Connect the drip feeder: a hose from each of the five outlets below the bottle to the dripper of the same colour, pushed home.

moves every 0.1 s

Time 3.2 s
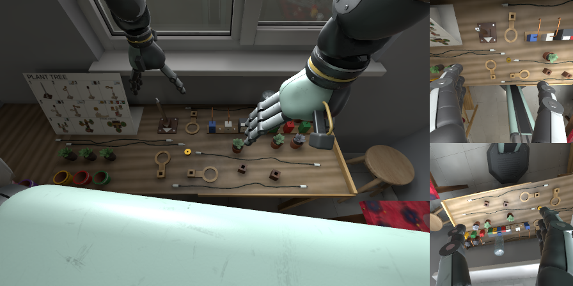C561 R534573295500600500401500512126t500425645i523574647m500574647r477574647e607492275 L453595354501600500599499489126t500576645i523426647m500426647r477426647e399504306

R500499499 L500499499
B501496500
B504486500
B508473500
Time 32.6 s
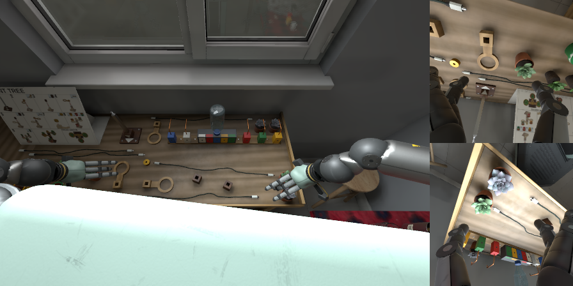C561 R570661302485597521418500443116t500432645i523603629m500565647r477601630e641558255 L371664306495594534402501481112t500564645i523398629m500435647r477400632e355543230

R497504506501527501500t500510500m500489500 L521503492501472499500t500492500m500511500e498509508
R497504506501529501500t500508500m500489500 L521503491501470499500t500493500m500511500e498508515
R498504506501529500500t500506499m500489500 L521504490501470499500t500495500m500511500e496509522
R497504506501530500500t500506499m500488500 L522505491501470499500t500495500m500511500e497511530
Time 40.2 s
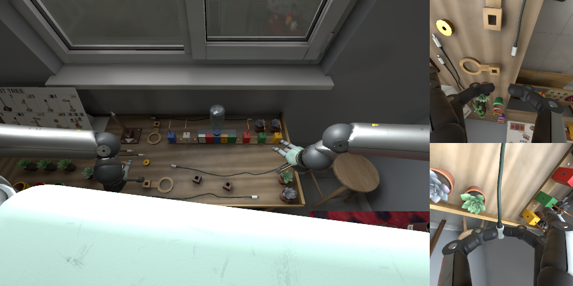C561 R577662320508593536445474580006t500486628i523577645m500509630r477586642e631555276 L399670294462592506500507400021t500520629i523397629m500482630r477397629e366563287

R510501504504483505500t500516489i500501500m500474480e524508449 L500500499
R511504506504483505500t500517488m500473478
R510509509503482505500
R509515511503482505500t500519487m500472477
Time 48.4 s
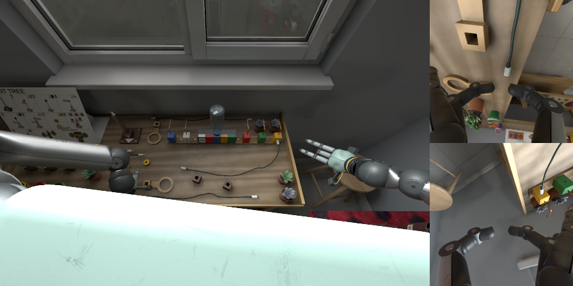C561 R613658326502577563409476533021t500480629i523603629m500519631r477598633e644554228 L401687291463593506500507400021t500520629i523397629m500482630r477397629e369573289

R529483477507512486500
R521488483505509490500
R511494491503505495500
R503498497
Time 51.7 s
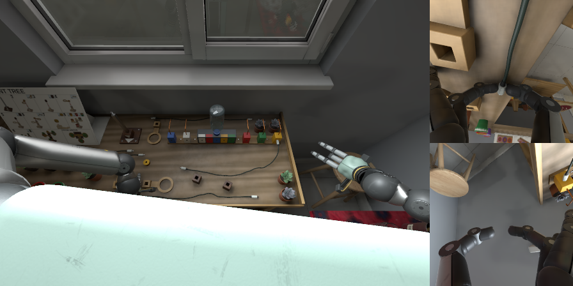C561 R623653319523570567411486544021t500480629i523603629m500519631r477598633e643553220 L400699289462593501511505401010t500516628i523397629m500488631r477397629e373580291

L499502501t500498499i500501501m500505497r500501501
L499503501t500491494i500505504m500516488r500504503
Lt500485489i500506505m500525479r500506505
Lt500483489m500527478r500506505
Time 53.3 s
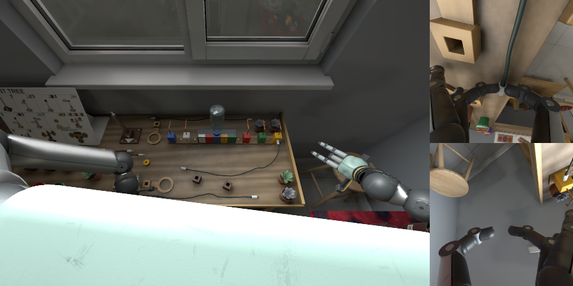C561 R623653318523570567411486544021t500480629i523603629m500519631r477598633e644553219 L400694289462593502511506401006t500514628i523404635m500490630r477422645e371577289

L506457503500504499500t500489494i500507505m500520486r500505502
L516460509502509496500t500492496i500507505m500516490r500504502
L525469514503514494500t500490494i500506504m500518487r500501501
L529477517503516493500t500488493i500505503m500521485r500498500e500490504
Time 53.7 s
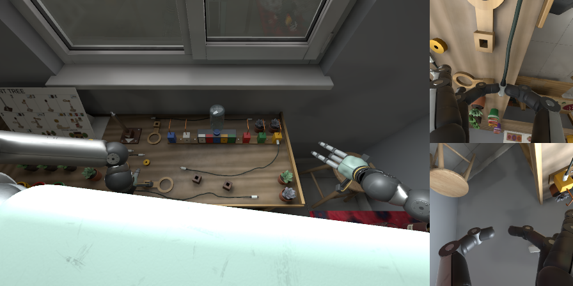C561 R623653318523570567411486544021t500480629i523603629m500519631r477598633e643553219 L405680292467594507502508400006t500514628i523411640m500491630r477426646e368570288

L531481518503517492500m500520485e500489504
L531482517502517492500t500491496i500503502m500515490r500501500e498491501
L530482516502516492500t500489494i500503501m500518487r500500499e497491499
L530482516502516492500t500488493i500502501m500521485
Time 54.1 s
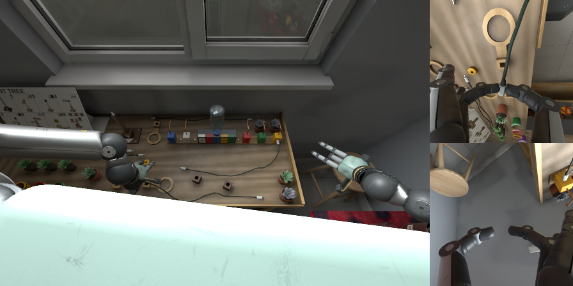C561 R623653318523570567411486544021t500480629i523603629m500519631r477598633e643553219 L419671300481597517478513403006t500514628i523415642m500491630r477425646e367566289

L529483516501517492500t500486491i500501500m500523482r500498499
L530483516500517492500t500488493i500503501m500521485
L531482516500517491500t500486491m500523482
L532482515500517491500t500484490m500526479
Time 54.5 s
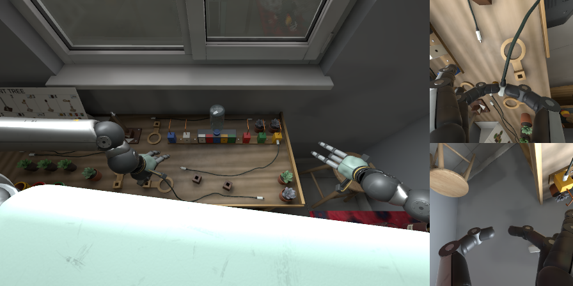C561 R623653318523570567411486544021t500480629i523603629m500519631r477598633e643553219 L433664308497598521456517412006t500514628i523418643m500491630r477423645e367563289

L533481514499517493500t500482488i500503501m500528476
L535480513499517494500i500503501
L536479513499517494500t500481488m500529476
L539477511498517494500t500483489m500528477
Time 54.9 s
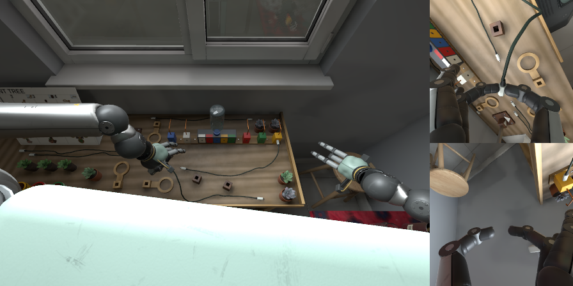C561 R623653318523570567411486544021t500480629i523603629m500519631r477598633e643553219 L450655315514597517435523427005t500514628i523422645m500490631r477423645e370561295

L541475510498517495500t500486492i500503501m500524483r500502501e523491529
L543475507498517496500t500490494i500504502m500520487r500503501e527490532
L544474505498517497500t500492496i500502501m500516490r500502501e531488533
L546473504498516498500r500500501
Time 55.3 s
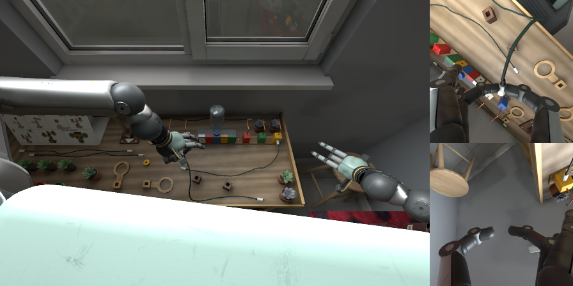C561 R623653318523570567411486544021t500480629i523603629m500519631r477598633e643553219 L470644319524597509420525446005t500514628i523425646m500490631r477425646e382557309

L546474502499515499500i500498499r500498500
L547476502500516499500
R499499499 L547481503502516498500
L548493506504515496500t500491495m500516489r500499499
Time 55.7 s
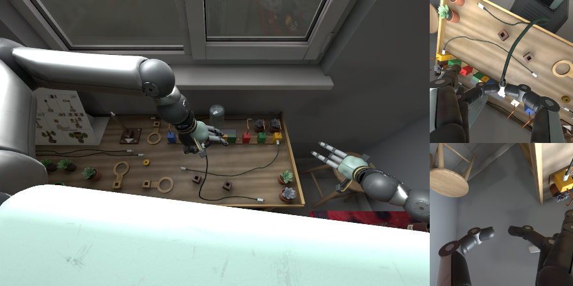C561 R623653318523570567411486544021t500480629i523603629m500519631r477598633e643553219 L490634320527596503410527466006t500514629i523424645m500490631r477423646e399553322

L546507509506514494500e533509514
L539522513509511491500t500490494i500499500m500518488e519519506
L530535515511507489500t500488493m500520485
L519544514511504488500t500486492m500523483
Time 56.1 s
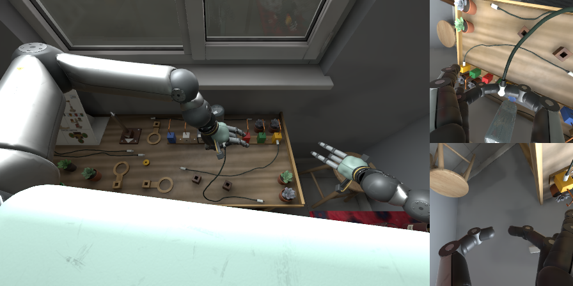C561 R623653318522571567411486544021t500480629i523603629m500519631r477598633e643553219 L508642326538592509409539486006t500514629i523422645m500490631r477422645e409561325

L513548514510501488500t500485490m500525480
L510550515510499488500t500483489m500528477e485543481
L508550515510499488500t500481487m500530474e487540480
L508550515510499488500e491540479
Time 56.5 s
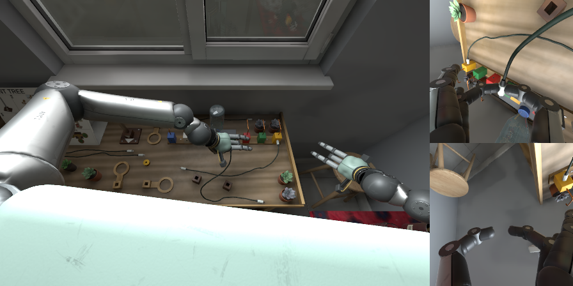C561 R623653318523570567411486544021t500480629i523603629m500519631r477598633e643553219 L515663333553582521417555494005t500514629i523422645m500490631r477422645e405579318

L507550516509498488500e498539480
L506548519508497488500e505535482
L504543521507498490500
L501529521504499494500
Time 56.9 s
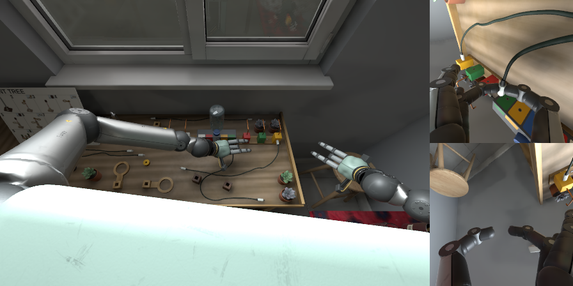C561 R623653318523570567411486544021t500480629i523603629m500519631r477598633e643553219 L519684342564571530426567499005t500513629i523422645m500490631r477422645e407594312

L499518519502499497500
L498507512
Lt500484490i500501500m500526479r500502501
Lt500488493i500504501m500522484r500505502
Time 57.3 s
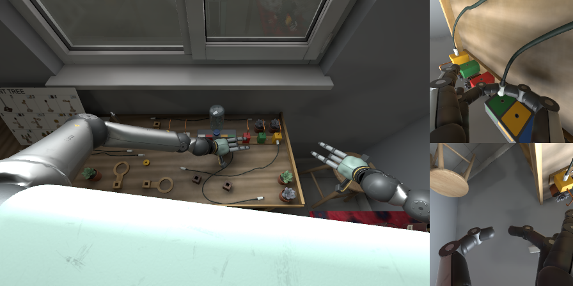C561 R623653318522570567411486544021t500480629i523603629m500519631r477598633e643553219 L519688347566568532428569500005t500513629i523423645m500490631r477422645e409596311

L498500499t500491495m500517488
Lt500492495i500501501m500516489r500502500
Li500499500r500498499
L499500503498501500500
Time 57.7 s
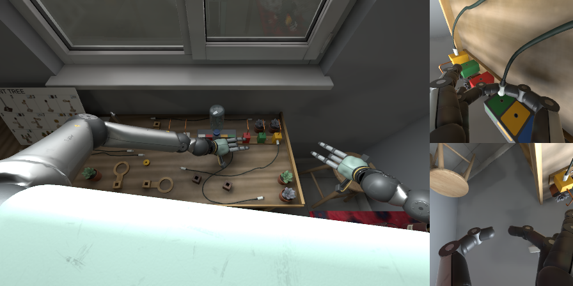C561 R623653318523570567411486544021t500480629i523603629m500519631r477598633e643553219 L519689347565568532428569500006t500514629i523425646m500490631r477426646e409596311

L498500507496502500500t500491495i500498499r500497499
L497500509495503500500
L497501508495503500500
L498500508
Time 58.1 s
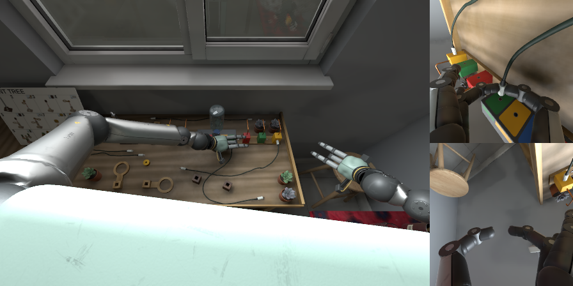C561 R623653318523570567411486544021t500480629i523603629m500519631r477598633e643553219 L518689350566570525428569498006t500514629i523423645m500490631r477424646e411595313

L499499507
L499499505
L498498503
L498498503
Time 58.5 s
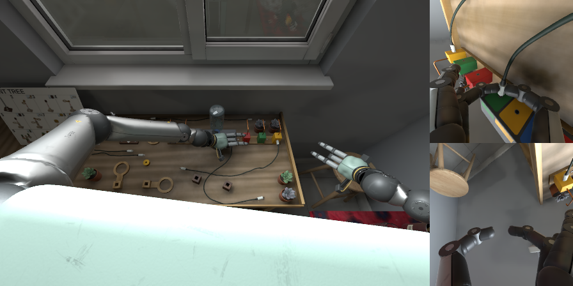C561 R623653318522570567411486544021t500480629i523603629m500519631r477598633e643553219 L518689353567571524428569498006t500514629i523423645m500490631r477424646e412594313

L498499504
L498499503500500500500t500490495m500518488r500499500
Lt500488493m500521485
Lt500486492m500523482
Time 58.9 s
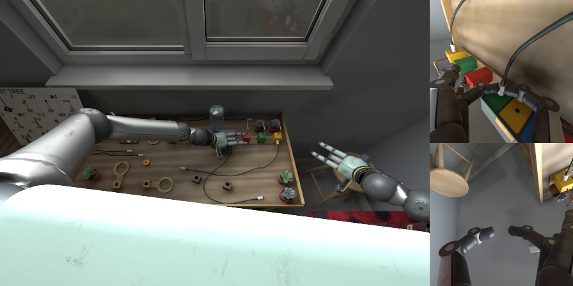C561 R623653318522570567411486544021t500480629i523603629m500519631r477598633e643553219 L518689353567571524428569498006t500514629i523423645m500490631r477423645e412594314

Lt500485490m500525479
Lt500482488m500529475
L498499504t500481487m500530474
L498498505
L498498507
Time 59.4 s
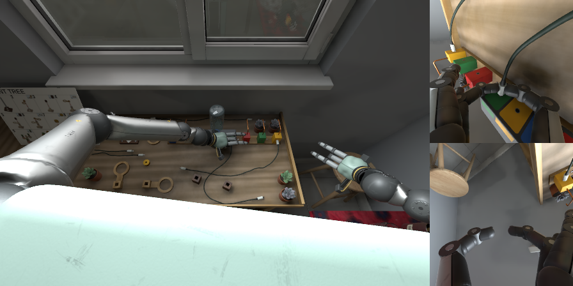C561 R623653318523570567411486544021t500480629i523603629m500519631r477598633e643553219 L518689354567571524428569498005t500513629i523423645m500490631r477422645e412594314

L498498508
L498498509
L498497510
L497497512
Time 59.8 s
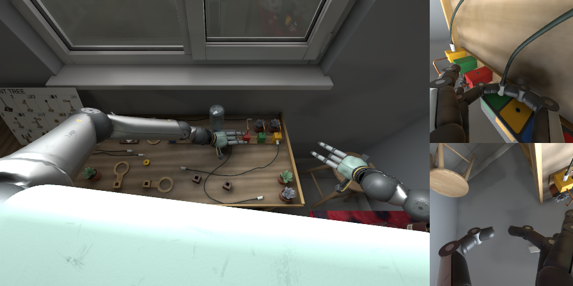C561 R623653319523570567411486544021t500480629i523603629m500519631r477598633e643553220 L518689355567571523428569498005t500513629i523423645m500490631r477422645e413594314

L497497513
hold
hold
hold
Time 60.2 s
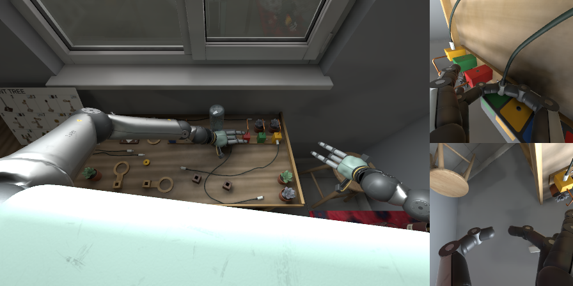C561 R623653319522570567411486544021t500480629i523603629m500519631r477598633e643553220 L518689356567571524428569498005t500513629i523423645m500490631r477422645e413594314

L498498505
L498499501e502497503
L499500499
L499501497
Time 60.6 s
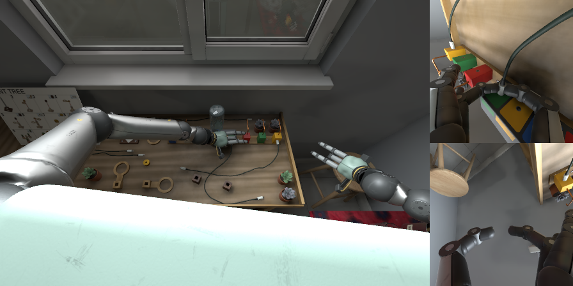C561 R623653318523570567411486544021t500480629i523603629m500519631r477598633e643553219 L518689355567570525428569498005t500513629i523423645m500490631r477422645e413594314

hold
L499500497
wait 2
Lt500486491m500525481
Lt500495497m500510495
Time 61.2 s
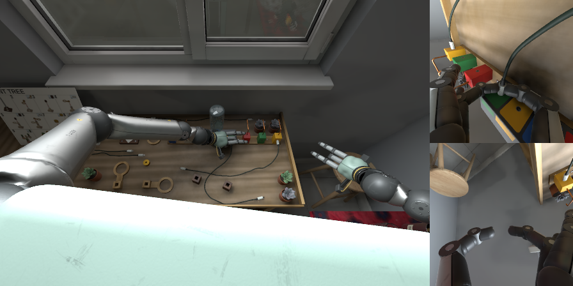C561 R623653318523570567411486544021t500480629i523603629m500519631r477598633e643553219 L518689355567570525428569498005t500513629i523423645m500490631r477422645e413594314

Lt500501500m500501500
L499500497m500499500
Lt500501500
Lt500501500m500499500
Lt500503500m500498500
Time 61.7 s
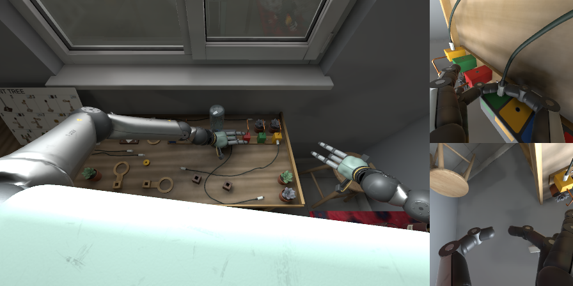C561 R623653318523570567411486544021t500480629i523603629m500519631r477598633e643553219 L518689355567571524428569498009t500515629i523423645m500487632r477422645e413594314

Lt500508501i500492496m500493499r500492496
Lt500510501i500486492m500492498r500486492
Lt500505500i500486492m500494498r500483489
L499499500t500501499i500487492m500498499r500484490
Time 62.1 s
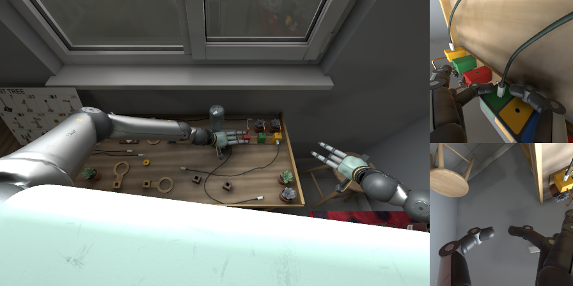C561 R623653318523570567411486544021t500480629i523603629m500519631r477598633e643553219 L518689354567571524428569498024t500522629i523411639m500481630r477409638e413594314

Li500489493r500487491
L499498498t500498500i500491493
L497492489i500493494r500496496
L495485479i500495496
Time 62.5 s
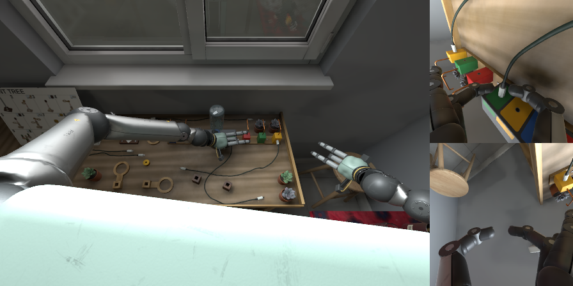C561 R623653318522570567411486544021t500480629i523603629m500519631r477598633e643553219 L517687351567571524428569498022t500520629i523400631m500481630r477399631e411593313

L498478468500502502500r500499499
L503476460501504505500r500496496
L513484456502508509500r500496496e508490510
L522494452502512513500t500503500m500498500e527493516
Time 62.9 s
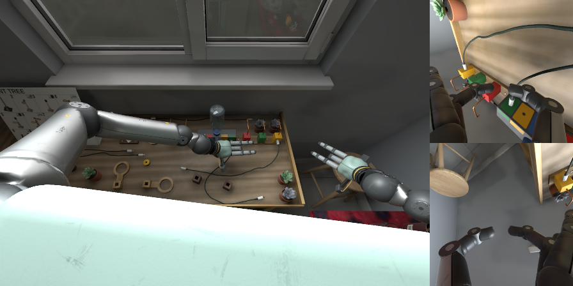C561 R623653318523570567411486544021t500480629i523603629m500519631r477598633e644553219 L522680334561577520421561506021t500520629i523397629m500481630r477400632e408589315

L526498453503513514500t500504500m500497500r500497498e539497516
L527500451504514515500r500498498e546499514
L525500451505513514500r500496496e552501511
L525499450506513514500r500498498e558502508
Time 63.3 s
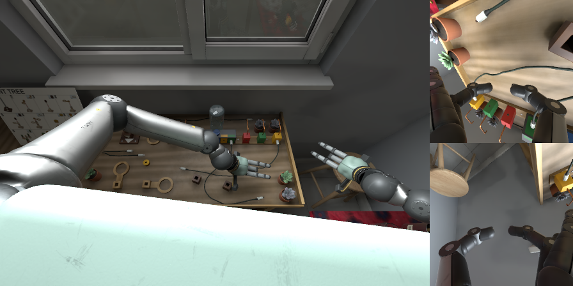C561 R623653318522570567411486544021t500480629i523603629m500519631r477598633e643553219 L531680316549586514414545523027t500524629i523397629m500478630r477399630e427589320

L524502452507514514500e563505502
L526504452507514513500e568506495
L525508453508513512500
L523512457508512511500
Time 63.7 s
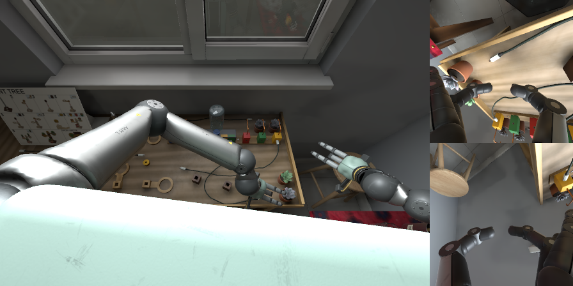C561 R623653318523570567411486544021t500480629i523603629m500519631r477598633e643553219 L544683293533593516415522547028t500524629i523397629m500478630r477397629e454592319

L515519471505508508500
L506521486502503504500
L500513496501501501500
L498504499
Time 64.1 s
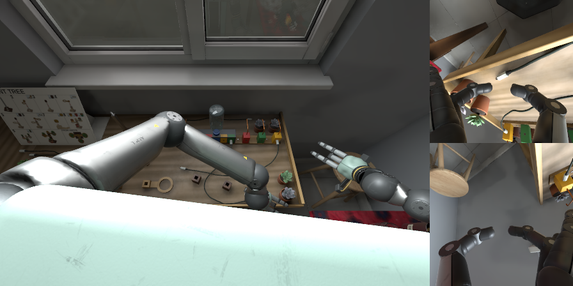C561 R622653318522570567411486544021t500480629i523603629m500519631r477598633e642553219 L546690288528594518416515552028t500524629i523397629m500478630r477397629e465596313

hold
hold
L502504500500502499500
L503509501500504499500
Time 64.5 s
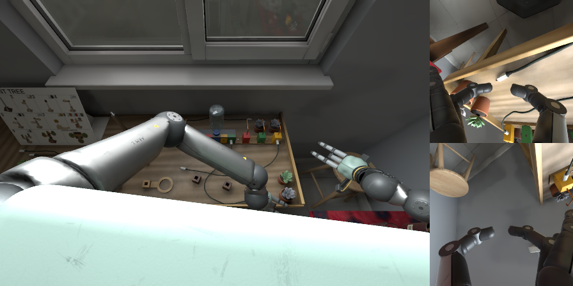C561 R622653318522570567411486544021t500480629i523603629m500519631r477598633e643553219 L547692288529594518417516554028t500524629i523397629m500478630r477397629e465596313

L502513502500504499500
L501513501500503499500
L501512500
L500510499
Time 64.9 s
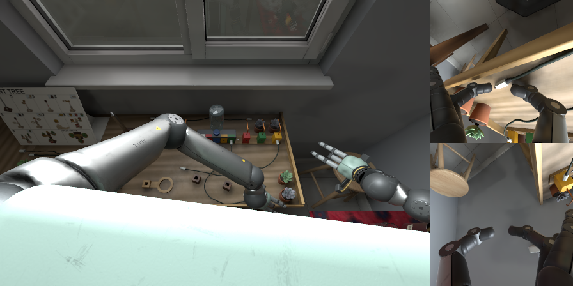C561 R622653318523570567411486544021t500480629i523603629m500519631r477598633e643553219 L548698289530594517419516557028t500524629i523397629m500478630r477397629e466597312

L499508499
L499505500500500500500
L499504500
L499503499e503499500
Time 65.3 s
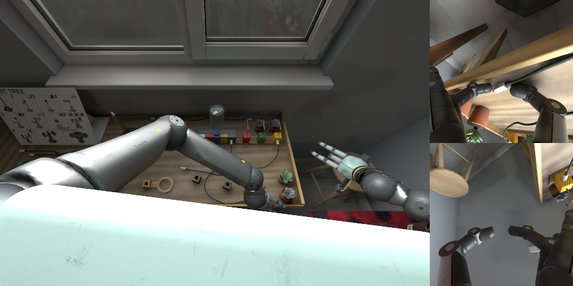C561 R623653318523570567411486544021t500480629i523603629m500519631r477598633e643553220 L548699289530594517419516557027t500523627i523397629m500478630r477397629e466598311

Lt500502503
hold
Lt500500503m500501500
Lt500497502m500505500
hold
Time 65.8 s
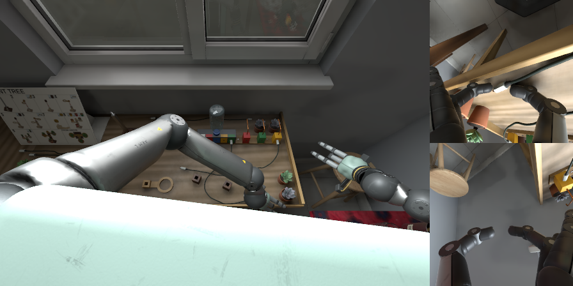C561 R623653318523570567411486544021t500480629i523603629m500519631r477598633e643553219 L548699289530594517419515557025t500522627i523397629m500479630r477397629e467597312

Lt500497502
Lt500498502m500505500
Lt500498502m500505500
Lt500498502
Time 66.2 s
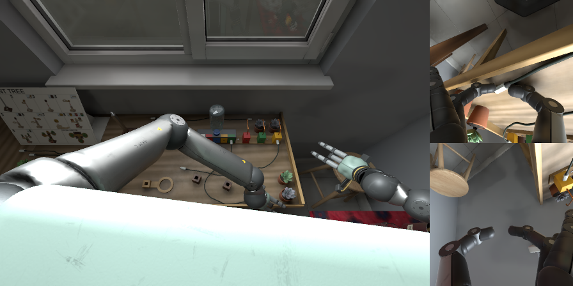C561 R623653318523570567411486544021t500480629i523603629m500519631r477598633e643553219 L548699289530594517419515557018t500520627i523397629m500484630r477397629e467597312

Lt500498502m500505500
L500503498t500502502m500501500
Lt500495498i500502502m500511493r500503503
L500503498t500488494i500505504m500521485r500506505
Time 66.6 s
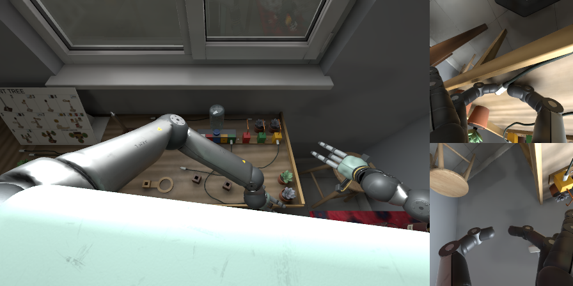C561 R623653318523570567411486544021t500480629i523603629m500519631r477598633e643553219 L548699289530594517419515557012t500518627i523398629m500488630r477397629e467597312

L500503498t500483491i500507506m500526479
L499503498i500507506m500522484r500506505
Lt500482491i500506505m500525482r500506505
Li500506505r500507505
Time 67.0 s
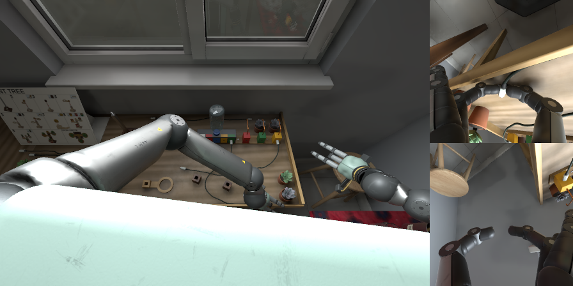C561 R623653318523570567411486544021t500480629i523603629m500519631r477598633e643553219 L548699289530594517419516557007t500516626i523405636m500491628r477404635e467597312

Li500506504m500526481
Lr500505504
Lt500483490i500503502r500506504
Li500504503r500506504
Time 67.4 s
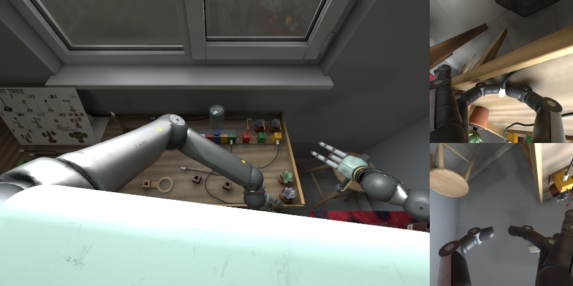C561 R623653318523570567411486544021t500480629i523603629m500519631r477598633e643553219 L548699289530594517419516557007t500515626i523411640m500490629r477410639e467597312

L499498499500500500500i500505503r500503502
L499489499i500502501
L497479501499500499500t500484490i500499499m500525480r500501500
L487471507497501499500t500487492i500502501m500521485
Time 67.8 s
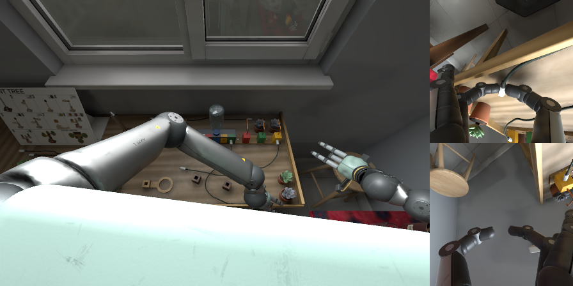C561 R622653318522570567411486544021t500480629i523603629m500519631r477598633e642553219 L547695289530594516420516557006t500515628i523414642m500490630r477414642e465596313

L476466514495502499500t500491494i500505503m500516489r500503502
L466468520493502498500t500492495i500505503m500514491r500504502e458474525
L461472523492503498500t500490494m500517488r500503502
L459475524491504498500t500488493i500500499m500520486r500499499
